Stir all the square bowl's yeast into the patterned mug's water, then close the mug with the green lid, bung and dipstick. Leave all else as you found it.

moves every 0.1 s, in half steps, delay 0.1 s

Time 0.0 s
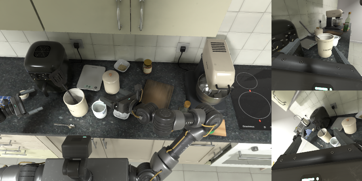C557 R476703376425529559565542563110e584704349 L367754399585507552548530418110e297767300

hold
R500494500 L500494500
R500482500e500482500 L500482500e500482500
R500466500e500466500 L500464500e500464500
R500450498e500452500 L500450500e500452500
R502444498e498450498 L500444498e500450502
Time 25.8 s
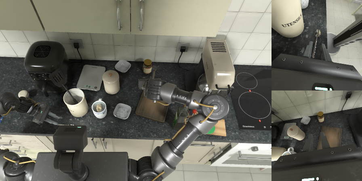C557 R522729419495564576600500507026e580669343 L388792382570571489484500401027e307744336

L514546496500502500500
L512550496
L508544498502502500500
L504532500
L502518500
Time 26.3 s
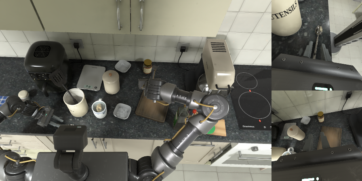C557 R522729419495564576600500507026e580669343 L390803381569571488483500402027e309748337

L502508500
hold
hold
L500500500500500500479
hold
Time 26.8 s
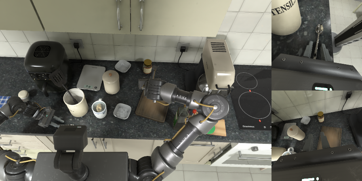C557 R522729419495564576600500507026e580669343 L391804381569571488483500402027e309749337

hold
hold
hold
hold
L500500498500500500497
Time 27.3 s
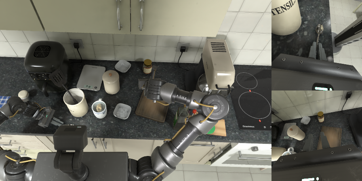C557 R522729419495564576600500507026e580669343 L391804381569571488483500402006e309749337

hold
hold
L500500500500500500507
hold
hold
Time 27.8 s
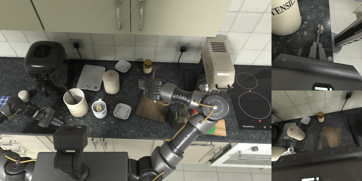C557 R522729419495564576600500507026e580669343 L391804381569571488483500402006e309749337

hold
hold
hold
hold
L500502502
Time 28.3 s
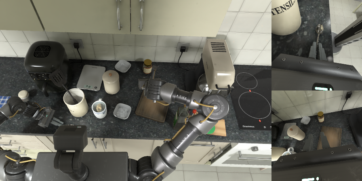C557 R522729419495564576600500507026e580669343 L391804381569571488483500402006e309749337

hold
hold
hold
L500488500
L502472500
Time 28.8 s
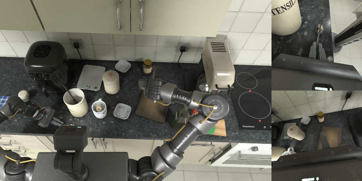C557 R522729419495564576600500507026e580669343 L391803381569571488483500402006e309749337

L510446502502504500500
L524426502506510502500
L542410504512518502500e514452542
L556406509516522502500e519436552
L568406511520524502500e527434558
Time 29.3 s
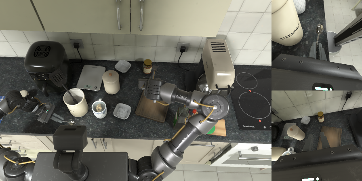C557 R522729419495564576600500507026e580669343 L398786383567573487473507404006e311740344

L574410509524526504500e539444566
L580418507526526506500e547440568
L586426509530526506500e555440571
L590436509530526506500e565444569
L592442509532526506500e567436565
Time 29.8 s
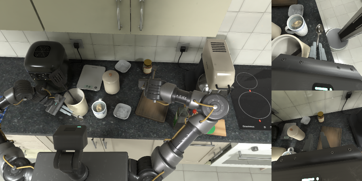C557 R522729419495564576600500507026e580669343 L417766385561579490452526416006e323725361

L590448511530526508500e575426561
L590450513530524510500e587424559
L590456513528526514500e597418555
L588462515528526516500e604412545
L582468517528524516500e604414533
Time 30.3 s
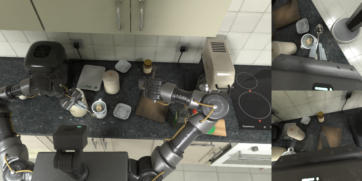C557 R522729419495565576600500507026e580669343 L439755388550586497432538437006e345706375

L574470517528522518500e600418523
L560476517528522518500e592418509
L548482518530520520500e586424501
L540486518530518520500e578428493
L532490518530516520500e574430487
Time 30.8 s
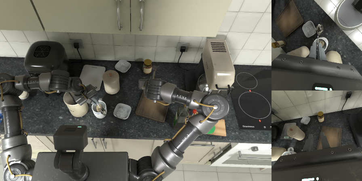C557 R522729419495564576600500507026e580669343 L454750392536593511417538459006e367687377

L524492518530516522500e568436483
L516496518532516522500e562442481
L510498518532516522500e558444477
L502502516532516520500e550454478
L496506514530516520500e542468482
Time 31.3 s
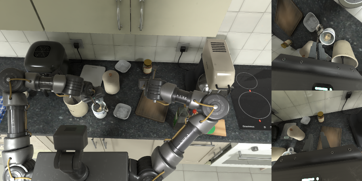C557 R522729419495564576600500507026e580669343 L458749397522592532406529480006e383673372

L492508514530518520500
L488510516530518520500
L486510514532518520500
L482512514532518518500e530480484
L480512512530520518500e532472478
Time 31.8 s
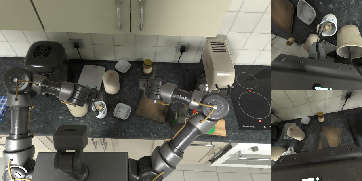C557 R522729419495565576600500507026e580669343 L455752400513584552401515501006e391668369

L476514512528518518500e530478482
L478512510528518518500
L482512508522514512500
L488508506514508508500
L492504504506504504500
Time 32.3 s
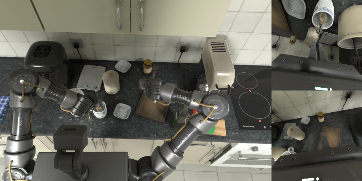C557 R522729419494564576600500507026e580669343 L450755403511574566401501515006e396666367

hold
hold
hold
hold
L500508500
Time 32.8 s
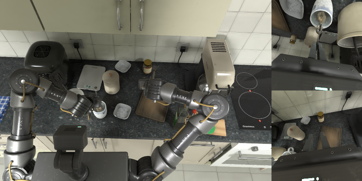C557 R522729419495564576600500507026e580669343 L450755403511573567401500516006e396666367

L500518500
L500536498
L500550498
L500564500500498500500
L500566500
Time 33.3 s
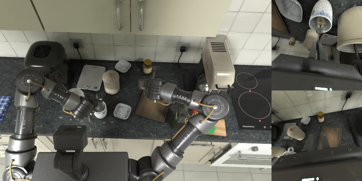C557 R522729419495564576600500507026e580669343 L450764403511573567401500516006e400672371

L500566500
L500560502
L502546516
L508528528
L520514510
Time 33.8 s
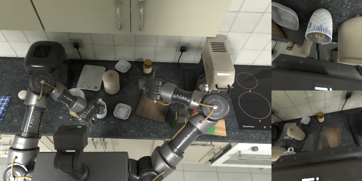C557 R522729419495564576600500507026e580669343 L451777406510573567401500515006e404683377

L526504478
L510500454e546484482
L482496454
L458498480
R496500500 L450500512500500500500
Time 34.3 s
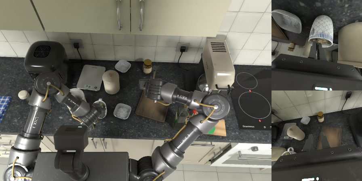C557 R523729419494564576600500507026e580669343 L452777399511573567401500516006e410682375

L470502540
L502502550
L534500532
L552498505
L540498470
